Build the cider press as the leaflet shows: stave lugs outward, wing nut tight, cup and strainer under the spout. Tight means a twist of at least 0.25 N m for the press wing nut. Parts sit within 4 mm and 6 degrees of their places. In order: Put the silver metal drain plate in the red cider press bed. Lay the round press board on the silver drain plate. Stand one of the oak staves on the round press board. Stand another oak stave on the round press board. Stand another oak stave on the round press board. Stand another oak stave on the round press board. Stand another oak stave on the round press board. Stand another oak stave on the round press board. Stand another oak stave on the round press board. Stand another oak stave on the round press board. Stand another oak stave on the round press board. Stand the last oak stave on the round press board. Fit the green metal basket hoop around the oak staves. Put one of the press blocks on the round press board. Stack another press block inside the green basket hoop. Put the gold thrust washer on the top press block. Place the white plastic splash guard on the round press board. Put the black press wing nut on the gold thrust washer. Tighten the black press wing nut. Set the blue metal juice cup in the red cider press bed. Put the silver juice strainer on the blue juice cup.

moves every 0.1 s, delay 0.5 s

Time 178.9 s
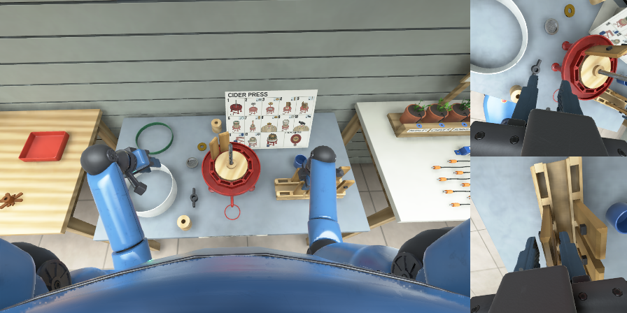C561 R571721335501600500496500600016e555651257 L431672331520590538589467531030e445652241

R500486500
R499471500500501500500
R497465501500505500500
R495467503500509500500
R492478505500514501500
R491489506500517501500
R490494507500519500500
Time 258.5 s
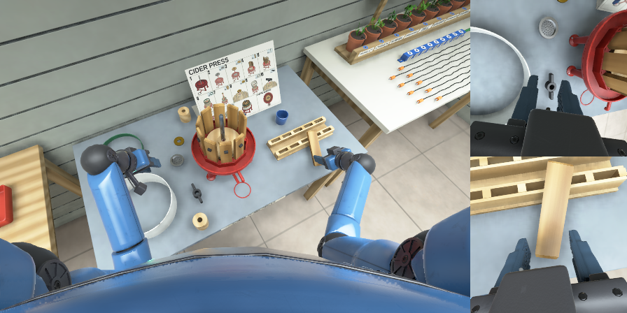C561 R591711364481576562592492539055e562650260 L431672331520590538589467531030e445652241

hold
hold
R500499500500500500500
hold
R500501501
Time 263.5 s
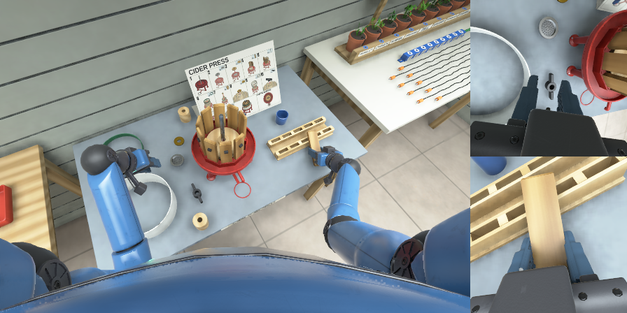C561 R589722376480567571598510518041e567646271 L431672331520590538589467531030e445652241

R500485500
R500470500500500501500
R498464500499503504500
R494467500499506507500
R491478500498509511500
R490490500498510514500
R490496500497511515500
R490496500497511515500
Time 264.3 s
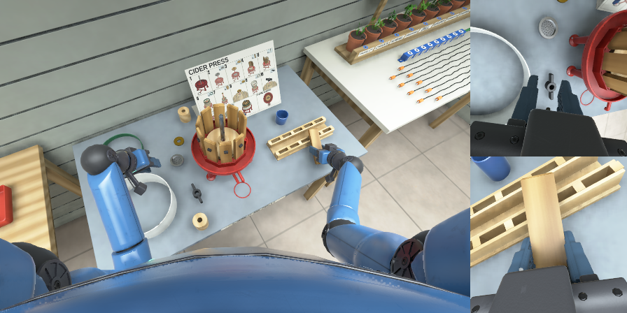C561 R588714376480567571598511517041e565648266 L431672331520590538589467531030e445652240

R490495500497511514500
R490494500497511514500
R490494499497511515500
R490495499497511515500
R490496500497511515500
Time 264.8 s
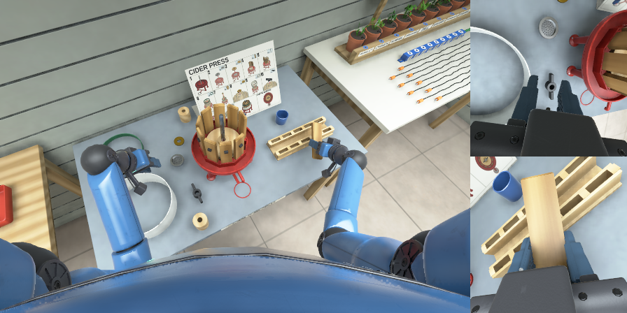C561 R584706376478566572595531500041e563649264 L431672331520590538589467531030e445652241

R491496500497511515500
R491495499496510515500
R490495499496510515500
R490495500496511515500
R491495500496511514500
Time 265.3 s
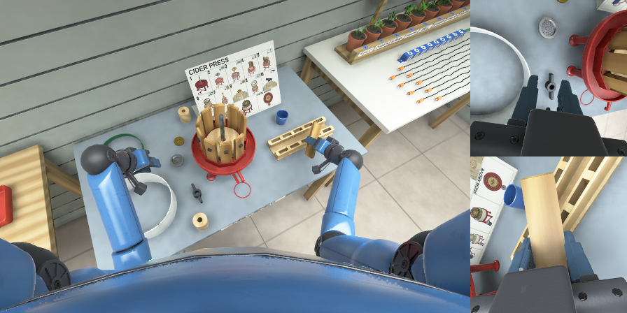C561 R578703376475564573578558477041e560650261 L431672331520590538589467531030e445652241

R491495499496510514500
R491496499496510515500
R491496500496510515500
R492495500496510515500
R492495499496510515500
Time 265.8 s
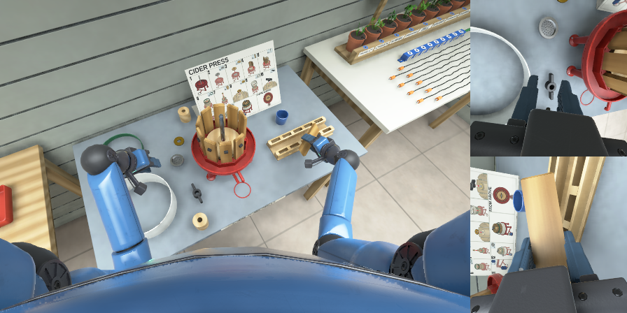C561 R573701376472562574552574458041e559650259 L431672331520590538589467531030e445652241

R492496499496510515500
R492496500495510515500
R492496500495510515500
R492496500495510515500
R492495499496510515500
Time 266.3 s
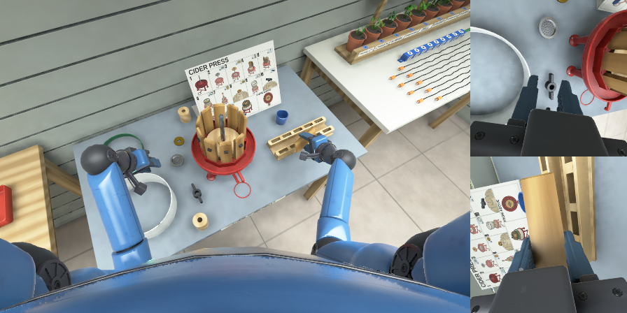C561 R568698375470560574520580444041e558650258 L431672331520590538589467531030e445652241

R492495499496510515500
R492496500495509515500
R493496500495509515500
R493496500495510515500
R493496499494510515500
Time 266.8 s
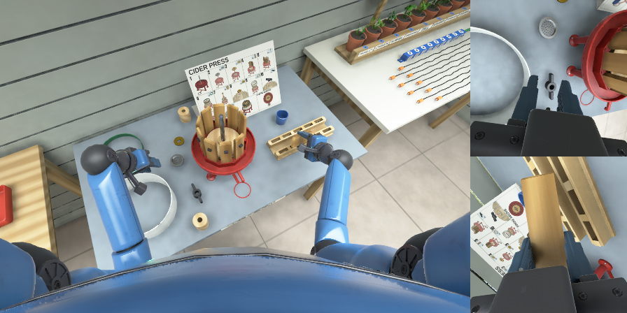C561 R564696375467558575486575436041e557651256 L431672331520590538589467531030e445652241

R493496499494509515500
R493496500495509515500
R493496500495509515500
R493496500495509516500
R493496500494509516500
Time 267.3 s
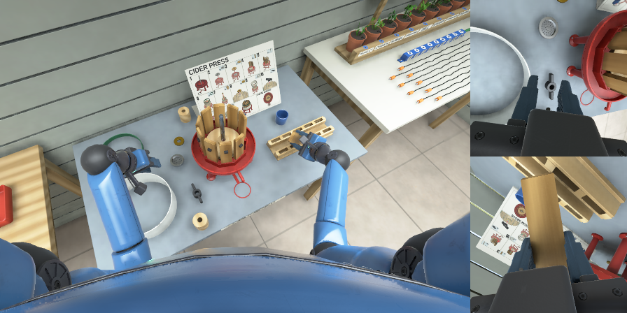C561 R559694375465555576454560435041e556651255 L431672331520590538589467531030e445652241

R493496500494509515500
R494496500494508515500
R494496499494508515500
R494497499494509515500
R494504500495507512500
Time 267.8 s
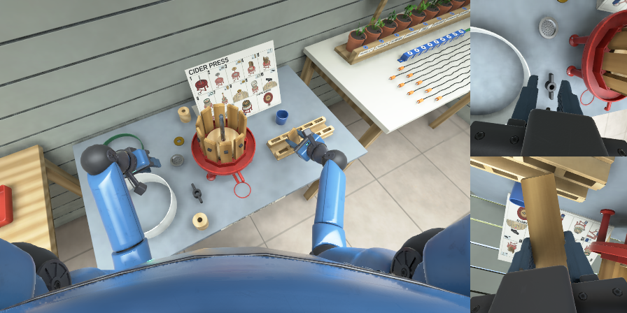C561 R556692375463553576428535440041e556651254 L431672331520590538589467531030e445652241

R496510500497505509500
R498508500
hold
R500500499500500500500
hold
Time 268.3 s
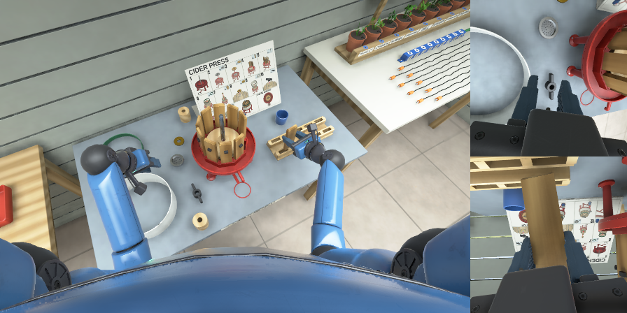C561 R552691375460551577413506451041e555651253 L431672331520590538589467531030e445652241

hold
hold
R500508500
R499517500
R499521500
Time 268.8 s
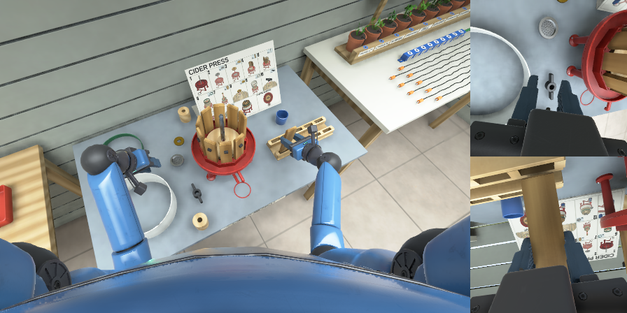C561 R551694375460550577411500454041e555651253 L431672331520590538589467531030e445652241

R500519500499500500500
R500511500
R500503500
hold
hold
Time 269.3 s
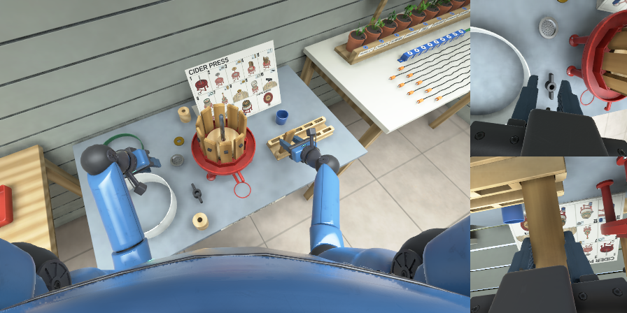C561 R551700375460550577411500454041e556651255 L431672331520590538589467531030e445652241

R500500500500500500510
R500500500500500500509
hold
hold
hold
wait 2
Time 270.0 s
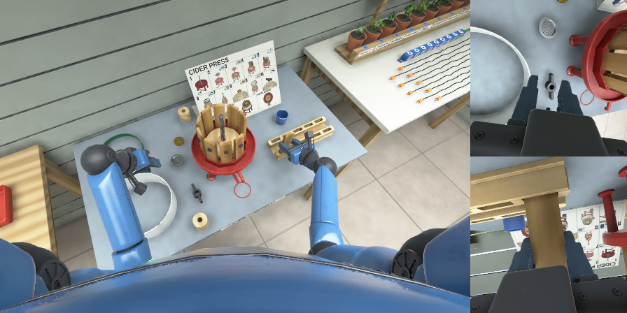C561 R551703375460550576411500454041e556651256 L431672331520590538589467531030e445652241

hold
hold
hold
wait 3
R506493489
R511485478500500499500
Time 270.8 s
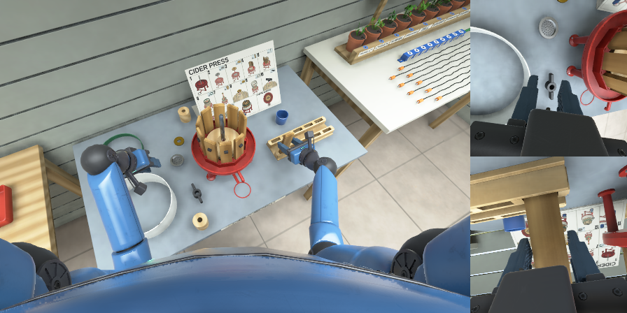C561 R551703375460550577411500454050e556651256 L431672331520590538589467531030e445652241

R513477475500498496500
R512472478499496492484
R506473489498494488500
R500478502497492486500
R498482508496490485500
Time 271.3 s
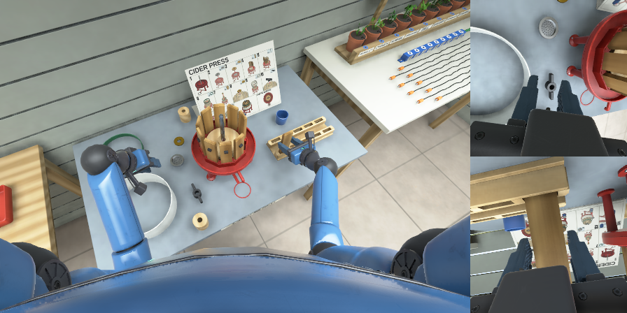C561 R553701371460551576411500454050e555651250 L431672331520590538589467531030e445652240

R497487506496490484500
R498491505496490484500
R498493504496489485500
R498494503496489486500
R498496503496488486500
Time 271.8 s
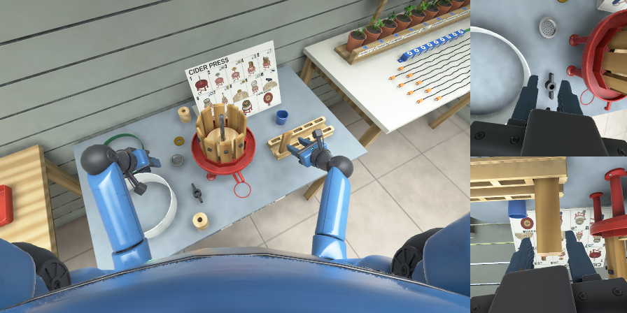C561 R556688366463561571418515444034e554651249 L431672332520590538589467531030e445652241

R498496504495488487500
R498497503495488487500
R499498503495487487500
R498498503495487488500
R498498502494487489500
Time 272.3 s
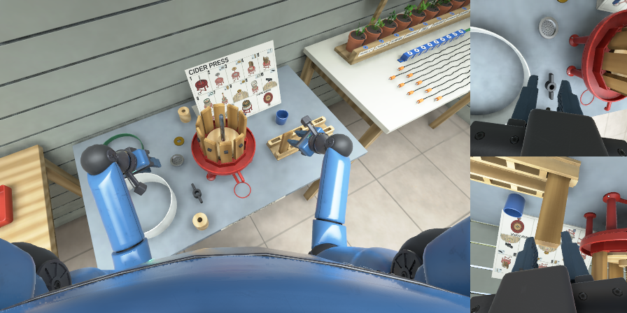C561 R555684368470575558438531428034e556651257 L431672332520590538589467531030e445652241

R498499502494487489500
R499499503494486489500
R499499503494486490500
R499499502493486490500
R499499502493485490500
